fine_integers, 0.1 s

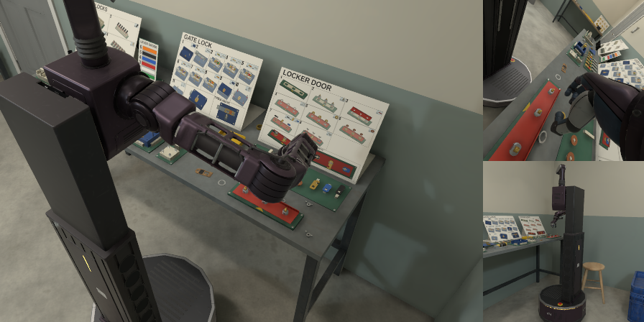R 332 -322 926, 0 0 -100, 0 100 0, 22, tips 13 16 90, 14 63 91, 5 37 63, -8 34 55, -17 33 50. Base. Camera -411 -749 1803, 59 43 -68, 58 -81 0
33181,-32197,92627,-35,-31385,-16,2163,1325,1563,9011,1367,6302,9128,514,3670,6276,-812,3413,5544,-1750,3286,4999,0,0,0

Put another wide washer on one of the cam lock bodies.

33096,-32160,92661,-53,-31381,-21,2173,1318,1560,9003,1367,6358,9165,512,3670,6284,-814,3412,5555,-1729,3289,5004,170,-136,1
